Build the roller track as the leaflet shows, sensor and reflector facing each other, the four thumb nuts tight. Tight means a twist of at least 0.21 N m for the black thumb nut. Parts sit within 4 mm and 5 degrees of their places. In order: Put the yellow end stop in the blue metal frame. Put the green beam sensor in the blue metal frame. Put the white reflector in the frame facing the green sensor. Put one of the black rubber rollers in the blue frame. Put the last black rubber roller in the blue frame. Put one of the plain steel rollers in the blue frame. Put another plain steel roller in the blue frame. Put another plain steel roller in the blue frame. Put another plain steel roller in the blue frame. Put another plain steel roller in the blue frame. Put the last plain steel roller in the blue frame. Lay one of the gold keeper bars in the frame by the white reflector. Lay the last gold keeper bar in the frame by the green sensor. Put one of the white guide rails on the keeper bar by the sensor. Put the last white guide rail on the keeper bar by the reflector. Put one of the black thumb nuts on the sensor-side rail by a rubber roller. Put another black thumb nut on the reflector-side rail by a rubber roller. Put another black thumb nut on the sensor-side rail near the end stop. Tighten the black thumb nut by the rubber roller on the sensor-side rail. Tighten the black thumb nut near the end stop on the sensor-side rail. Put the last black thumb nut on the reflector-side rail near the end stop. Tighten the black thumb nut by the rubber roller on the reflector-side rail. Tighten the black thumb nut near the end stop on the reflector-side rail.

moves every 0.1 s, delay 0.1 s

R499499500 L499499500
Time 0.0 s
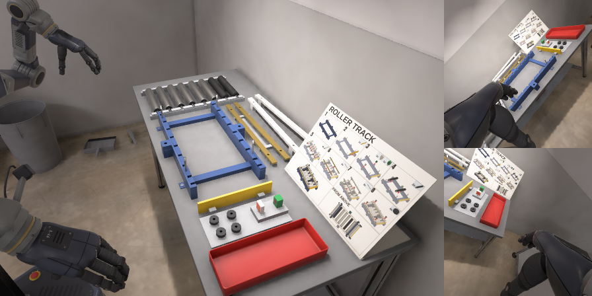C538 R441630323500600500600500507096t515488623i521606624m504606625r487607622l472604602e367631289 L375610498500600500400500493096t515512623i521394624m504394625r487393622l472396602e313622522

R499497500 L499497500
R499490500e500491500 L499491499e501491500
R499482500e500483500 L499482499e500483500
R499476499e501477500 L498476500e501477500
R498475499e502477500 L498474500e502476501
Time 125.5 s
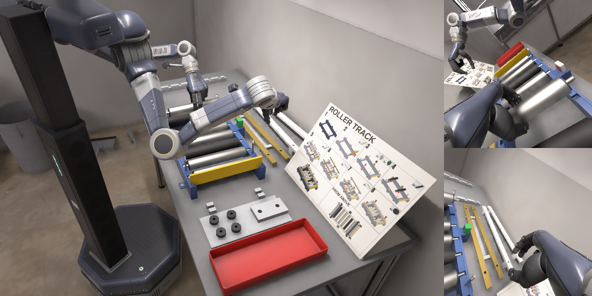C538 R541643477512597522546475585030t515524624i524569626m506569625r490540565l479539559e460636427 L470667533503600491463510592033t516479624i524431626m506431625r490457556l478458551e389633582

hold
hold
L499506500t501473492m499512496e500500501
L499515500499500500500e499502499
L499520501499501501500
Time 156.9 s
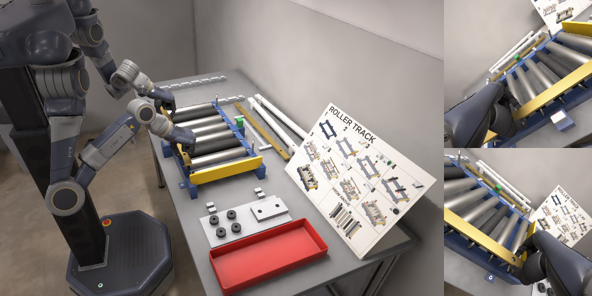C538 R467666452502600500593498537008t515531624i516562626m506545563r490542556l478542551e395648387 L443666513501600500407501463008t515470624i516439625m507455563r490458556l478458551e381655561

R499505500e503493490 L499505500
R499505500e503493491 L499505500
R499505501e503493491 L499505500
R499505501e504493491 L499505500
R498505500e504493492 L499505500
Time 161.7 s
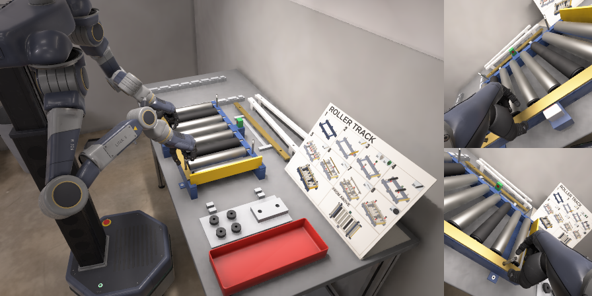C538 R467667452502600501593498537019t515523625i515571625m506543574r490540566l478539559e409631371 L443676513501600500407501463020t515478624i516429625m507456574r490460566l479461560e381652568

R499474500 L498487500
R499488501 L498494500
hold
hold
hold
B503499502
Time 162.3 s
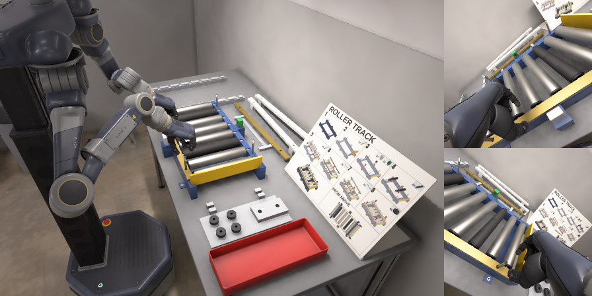C538 R467660452502600501593498537019t515523625i515571625m506543574r490540566l478539559e413631371 L442673513501600500407501463020t515478624i516429625m507456574r490460566l479461560e381653566

B513494508
R500500500 B527488516
B540484523
B548481528
B552479530
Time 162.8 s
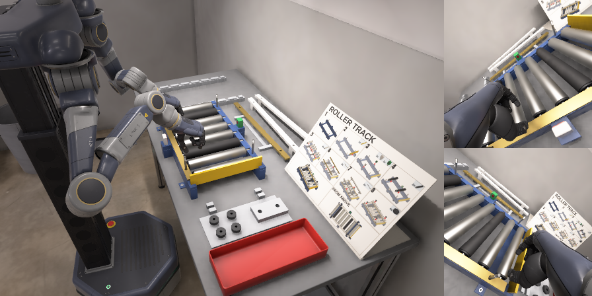C538 R481660455502600501591497542019t515523625i515571625m506543574r490540566l478539559e436631372 L454673515502600500409502458020t515478624i516429625m507456574r490460566l479461560e392653565

B551479530
B546481527
B537485522
B525490515
B511495507
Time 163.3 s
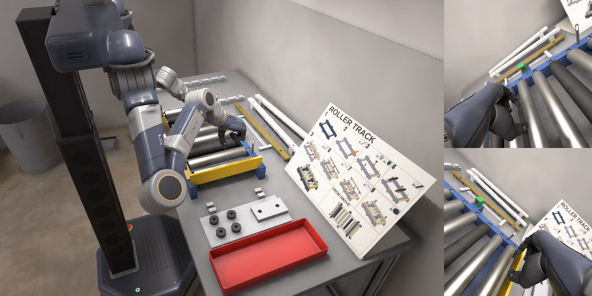C538 R510661463501600501586498551019t515523625i515571625m506543574r490540566l478539559e469631375 L477673519501600500414501449020t515478624i516429625m507456574r490460566l479461560e408653563

hold
hold
hold
hold
hold
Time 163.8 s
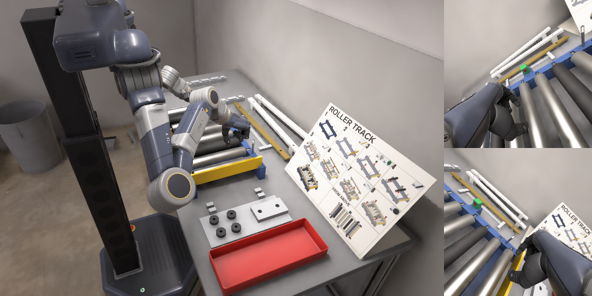C538 R510660463502600502586497551019t515523625i515571625m506543574r490540566l478539559e470631375 L476673520502600500414502449020t515478624i516429625m507456574r490460566l479461560e408653563

L501500500
hold
hold
hold
R506502512500501500500t500497500i500503500 L507500512500501500500t500504500i500496500
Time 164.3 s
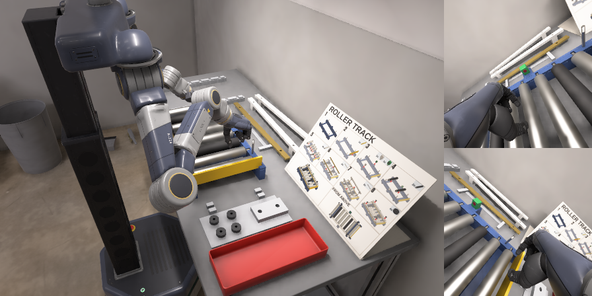C538 R511660463502600501586498551019t515523625i515571625m506543574r490540566l478539559e470631375 L477673520501600500414501449020t515478624i516429625m507456574r490460566l479461560e408653563

R514504526t500494500i500507500 L517501525t500506500i500494500
R520506537500502500500i500506500 L524502536500502500500
R523507542500503500500 L527503542499503500500
R523506545500503500500e539506544 L528502544499503500500
R523506545500503500500e537500544 L528501544500502500500
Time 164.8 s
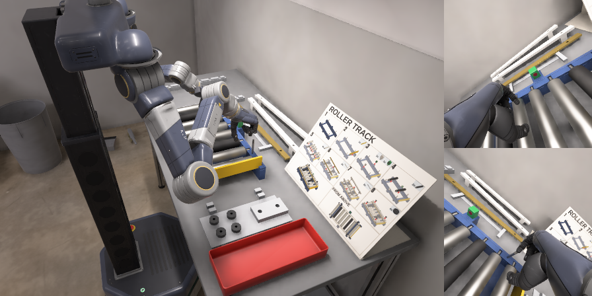C538 R519663478501600501588499548028t515517625i515577625m506543574r490540566l478539559e484637390 L487674534501600500413500452028t515483624i516423625m507456574r490460566l479461560e406649569

R524507544500503499500e532497543 L529501543500502500500
R525508544500503499500e528495542 L529502543500503500500
R525509544500503500500e524493542 L529502543500503499500
R524511544501503500500e520492541 L529502543500503499500
R523515542501502499500e516492539 L528503543
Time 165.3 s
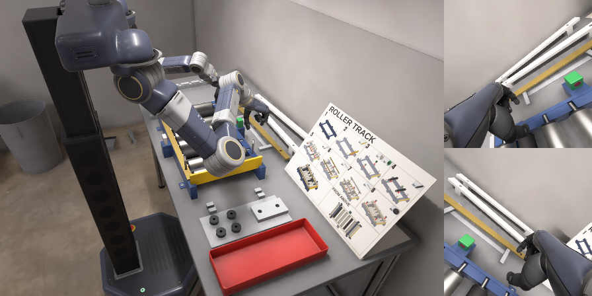C538 R532668503499600500590501543028t515517625i515577625m506543574r490540566l478539559e501635414 L503675558499600499410499456029t515483624i516423625m507456574r490460566l479461560e408643577

R522519538501502499500 L527505541500502500500
R519523531501502499500 L524510536500502500500
R514526523501502499500 L520515529500502499500
R509526513 L512520518
R504524505 L505522509501501500500
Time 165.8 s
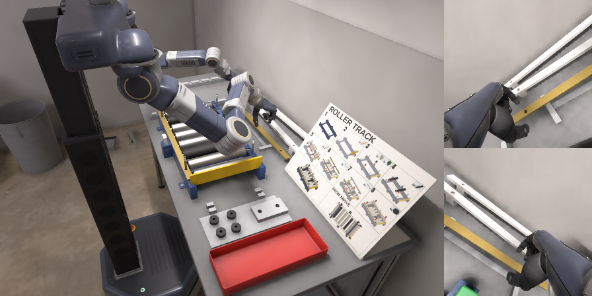C538 R542679522499600500592501540028t515517625i515577625m506543574r490540566l478539559e505633433 L516680580499600498408499460029t515483624i516423625m507456574r490460566l479461560e415636583

R501514500 L501515502e502501499
R500504498500500499500 L500505499e501499501
hold
hold
hold
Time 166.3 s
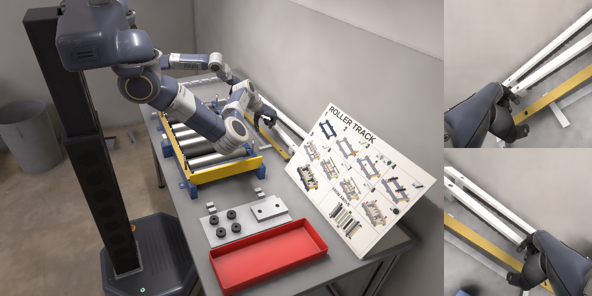C538 R543686524500600500592500540028t515517625i515577625m506543574r490540566l478539559e504635435 L518686582499600499408499461029t515483624i516423625m507456574r490460566l479461560e416637583

hold
R500499499 L500499498
L500499497
R500499499
R500499499
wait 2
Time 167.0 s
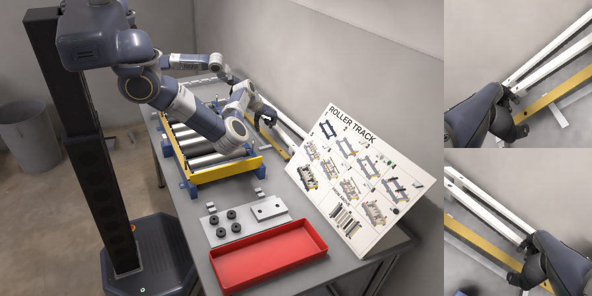C538 R544686524500600500592500540028t515517625i515577625m506543574r490540566l478539559e504635435 L518686582499600499408499461029t515483624i516423625m507456574r490460566l479461560e416637583

R499508498e500500500 L498508499501500499500
R498517498e498502500 L497517499501499498500
R498519498 L497519499
R499515499 L498515499
R499508499 L499508499
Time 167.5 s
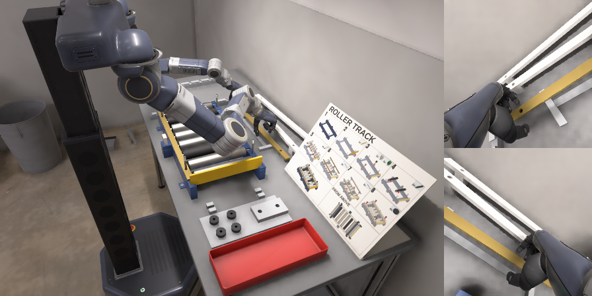C538 R543693523500600500592500540028t515517625i515577625m506543574r490540566l478539559e503636435 L518693582501600500408501460029t515483624i516423625m507456574r490460566l479461560e414639580

hold
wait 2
R499500499t500507500i500496500 L499500499t500494500i500504500
R500501499
Rt500507500i500495500 Lt500494500i500504500
Rt500505499i500496500 Lt500496500i500503500
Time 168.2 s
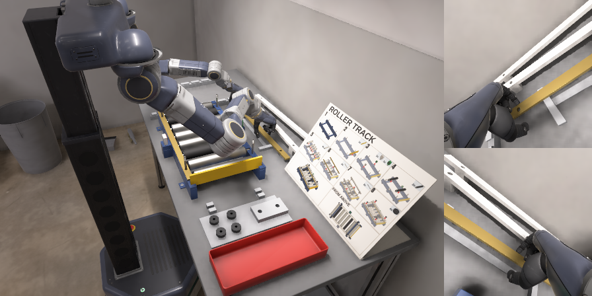C538 R543695523500600500592500540021t515523625i515574625m506543574r490540566l478539559e502636435 L518695582501600500408501460022t515478624i516426625m507456574r490460566l479461560e414640580

Rt500505500i500496500 Lt500496500i500504500
Ri500501500 Lt500496500
Rt500503500 Lt499496500i499503500
Rt500505500 Lt499496500i499504500
R499499499 Lt500496500
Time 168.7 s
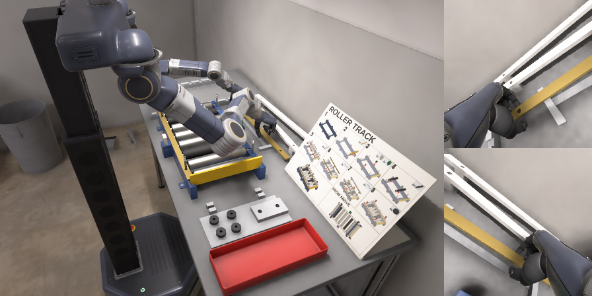C538 R543695523500600500592500540015t516528625i515573625m506543574r490540566l478539559e502636435 L518695582501600500408501460015t515473624i515430625m507456574r490460566l479461560e414640580

Rt500504500 Lt500496500i500504500
Rt500504500 Lt500496500i500505500m499500501
Rt500504500 Lt500496500
Rt499504500 Lt500499500i500501500
Rt499504500 Lt500493498i501507498m500500499r500499499l500500499
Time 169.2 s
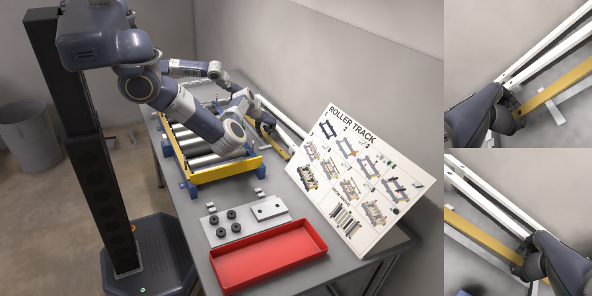C538 R543695523500600500592500540008t516535625i515573625m506543574r490540566l478539559e502636435 L518695582501600500408501460008t515468625i515434626m506456574r490460566l479461560e414640580

Rt500501499i500499500 Lt501487496i502514496m500500497r500500497l501500497
Rt500506498i500493499m500500499r500500499l500500499 Lt502483494i503517495
Rt501511495i501487497m500500497r500500497l501500497 Lm500500497r500500497l501499497
Rt502515494i502484496 Lt502483494i503517495m500500497r500500497
R499497499m500500497r500500497l501501497 L499497499t501484494m500500497r500500497l500500498
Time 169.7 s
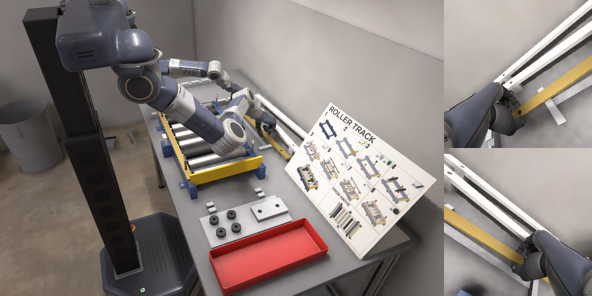C538 R543695523500600500592500540004t515538624i515571625m506543573r490540565l479539558e502636435 L518695582501600500408501460006t515466624i516435625m506456571r490460563l479461556e414640580

R499488499m500500497r500500497 L499488499m500500497r500500497l500500498
R498475499t501514495m500500497r500500497l500500498 L498476499
R493463496m500500497r500500497l500500498 L494463496t501484495i502518494m500500497r500499497l500499498e499489511
R487454493m500500497l500500498e509490492 L488455493e496487513
R477455488m500500497r500501497l500501498e506492489 L478455488500501500500m500500497l500499498
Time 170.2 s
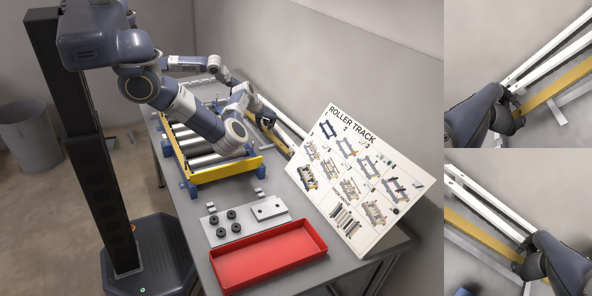C538 R542683522500600500592500540003t515539623i516571625m507543567r490540560l479540554e504634432 L516683581501600500408501460006t515466624i515435625m506456566r490460558l479460553e413637583

R467460483500501500500e501498487 L469461483r499499499
R461470479m500501498l500501498e497503486 L464470480500501501500
R460478478500501501500m500501498r500501499e495505487 L462478479500502501500i503517495m500499499r500499499l500499499
R463484480e494506490 L465484480
R468488482499501500500e494506493 L470488483
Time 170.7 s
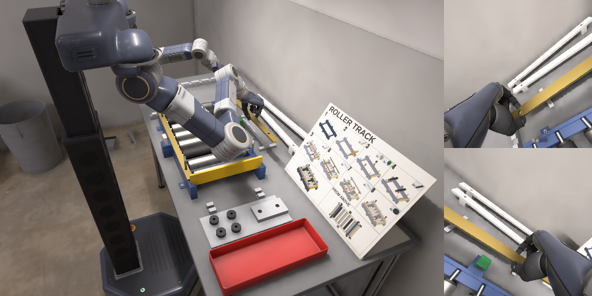C538 R524666513500600501592499538003t515539623i516571625m507544564r490541557l478541551e503635425 L499666572501600501408501462006t515467624i515435625m506456563r490458557l478458551e400637583

R475496486499501500500m500501499r499501499e494506495 L477496487r499498499
R481502490e494505496 L483502490500501500500
R489503495 L491503494
hold
L499500499
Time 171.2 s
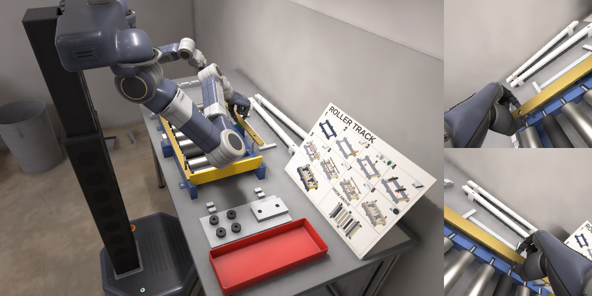C538 R514665507500600501593499537004t515539623i515571625m507545562r490542556l478541551e500638423 L490665567501600501407502462006t515467624i516435625m506455563r489457556l478458551e394638580

hold
R499499499
hold
L499499499500500501500
L498499499
L499500499500500500500
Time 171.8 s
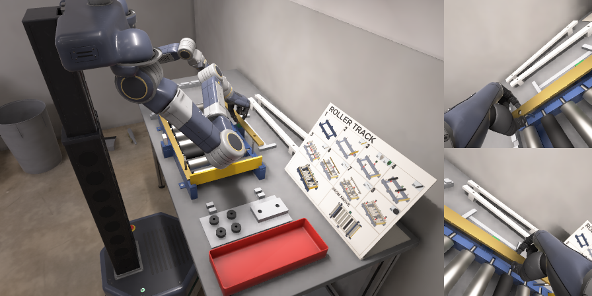C538 R514665507500600500593500537004t515539623i515571625m507545562r490542556l478541551e500638423 L490665567500600500407501463006t515467624i516435625m506455563r489457556l478458551e394638581

L499500499
hold
hold
R499499499501501500500 L500499499500501499500
R498501498501502499500 L502500500501502498500
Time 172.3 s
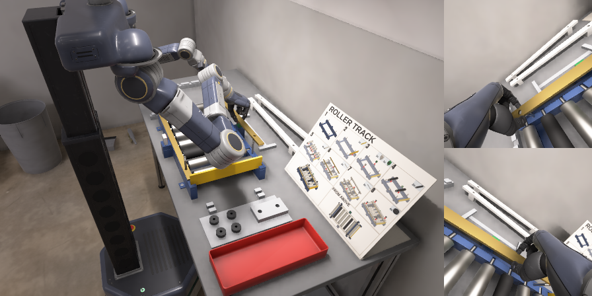C538 R514665507500600500593500537004t515539623i515571625m507545562r490542556l478541551e500638423 L490665567501600500407501463006t515467624i516435625m506455563r489457556l478458551e394638580

R498502498501502498500 L502502500
R498504498 L501504499501501499500
R499504499 L500504499t502484494
R500505499 L500504499
R500505499 L499505499
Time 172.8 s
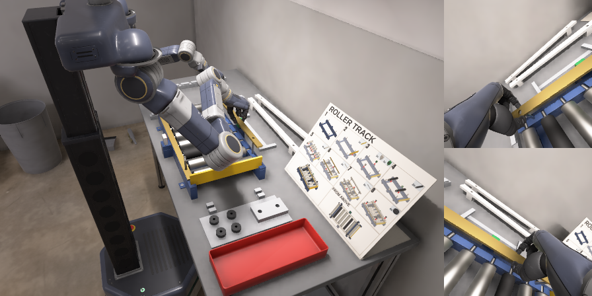C538 R514667507502600502594498535004t515539623i515571625m507545562r490542556l478541551e499639422 L491667567503600501407503465006t516466624i516435626m506455563r489457556l478458551e393639579

R499505499 L499505499
R499504499 L499504499
R499504499 L499504499
R499504499 L499505499
R499505499 L499505499
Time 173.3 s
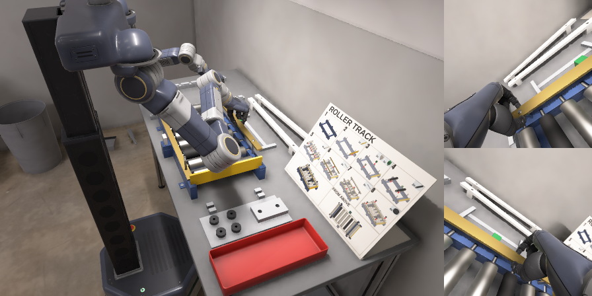C538 R514670507502600502594498535004t515539623i515571625m507545562r490542556l478541551e497640421 L491670567503600502407503465006t516466624i516435626m506455563r489457556l478458551e391640578

R499505499 L499504499
R499504499 L499504499
R500504499 L499506499
R500505500 L500507499
R499504499 L499505499
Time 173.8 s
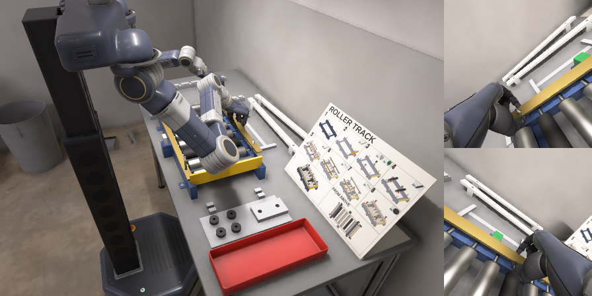C538 R514673507502600502594498535004t515539623i515571625m507545562r490542556l478541551e496641420 L491673567502600502407503465006t516466624i516435626m506455563r489457556l478458551e391641577

R499504499 L499504499
R499504499e501499498 L499504499
R499504499 L499504499
R499504499 L499505499
R499505499 L499505499
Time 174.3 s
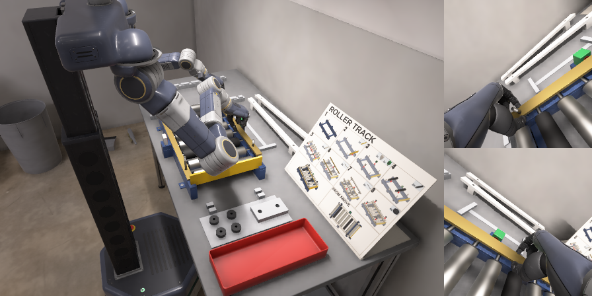C538 R514676507502600502594498535004t515539623i515571625m507545562r490542556l478541551e496642420 L491676567502600502407503465006t516466624i516435626m506455563r489457556l478458551e390641576

R499505499 L499504499
R499504499 L499504499
R499504499t503514495r500501500 L499505499
R500505499 L499506498
R500505499 L500506498
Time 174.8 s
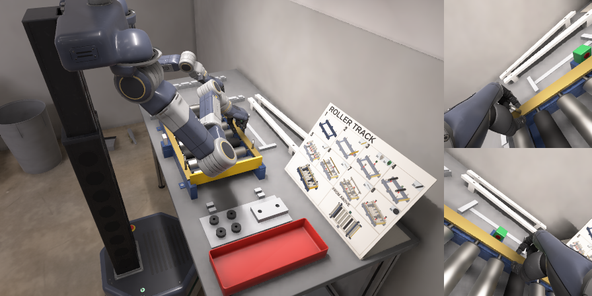C538 R513679507502600502594498535004t516539623i516571625m507545562r490543556l478541551e495642419 L491678567503600501407503464006t516466624i516435626m506455563r489457556l478458551e389642575

R500504499 L500505498
R499504499 L499504498
R499504499 L499504498
R499504499 L499505498t502485495i502518494
R500504499 L500505498
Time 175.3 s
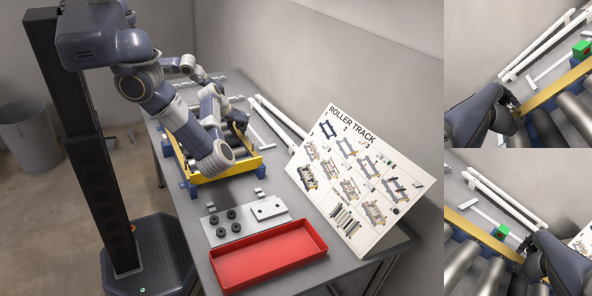C538 R514682507502600502594498535004t516539624i516571625m507545562r490543556l478541551e493643419 L491682567503600501407503464006t516466624i516435626m506455563r489457556l478458551e388643574

R499504499 L500504498
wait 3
Rt501507498i501492499 Lt501492498i501509498
R499499499t500499500i500499500 Lt500499500i500500501
Rt500499500i500501500 L499498498t500501500i500499500
Rt500497500i500502500 Lt500502500i500498500
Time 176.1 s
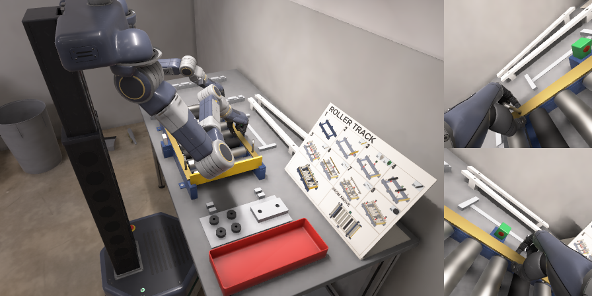C538 R514683507502600502594498535006t516538624i516572625m507545562r490543556l478541551e493644418 L491683567503600501407503465008t516468624i515434626m506455563r489457556l478458551e388643573

Rt500497500i500504500 Lt500504500i500497499
Rt500488500i500508500m500499503r500499502l500499501 Lt500509500i500493499m500500502r500501502l500501501
Rt500482500i500509500m500499506r500498504l501497503 Lt500514500i500489500m500501506r501504504l501503503
Rt500484500i500504500r500499503l501498505 Li500492500m500503508r500501505l500501504
Ri499499500m500500506r500499506 Lm500501509r500501503l500501503
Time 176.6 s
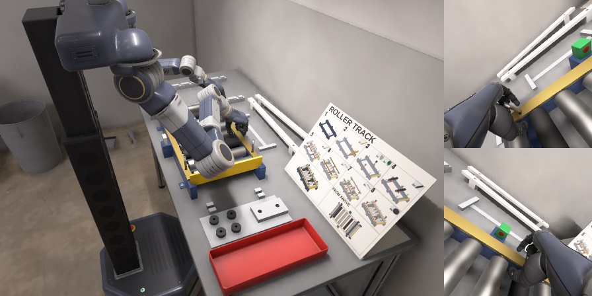C538 R513683507502600502594498535027t516520624i516581625m507544568r490541560l479539554e493644418 L491683567503600501407503464026t516481624i515423625m506457568r490459560l478460553e388643573

Rt499496500i499496500m500500505l500500502 Lm500499508r500499504l501501505
R500498499t500502500i500496500m500499505r500499505l500500504 L500497498t499497500i500504500m500498506r500501506l501501505
R500489498i500495500 L500485498t500493500m500499501r500501504
R501480498t500501500i500499500e509493502 L500471498t500488499i501510499m500500497r500500499l500499500
R512480495t500506499i501494499m500500499r500500499l501500500 L504458499t501483497i502515497r500500497l501500497e517490518
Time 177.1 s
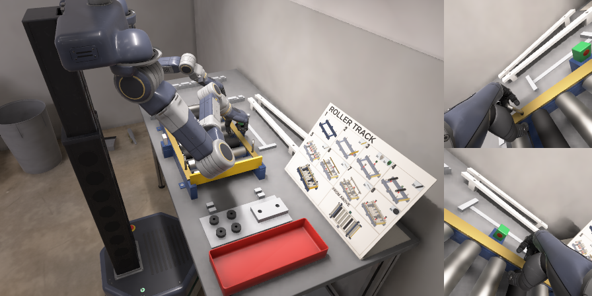C538 R514679507502600502594498535025t516519624i515575625m507543574r490540566l478539559e495642419 L491677567503600501407503464020t515477624i515427625m506456575r490460565l479461559e390642575

R526485492t500501500i501498500m500501500r500501500l501500500 L509451500t500503500i500499500m500500499r500500501l500500501e527485523
R535493490t500507499i501492499m500500499r500500499l500500499 L519453504m500500501r500500502l500500502e538482524
R539499490t500501500i500499500m500500501r500500501l500500501 L530460507500500501500r500500502l500500502e545479524
R541502490t500507499i500493499m500500499r500500499l500501499 L540471508m500500501r500500501e549477520
R540501490500500500500t499496501i499504501m500500501r500500501l500500501 L546481509e548478513
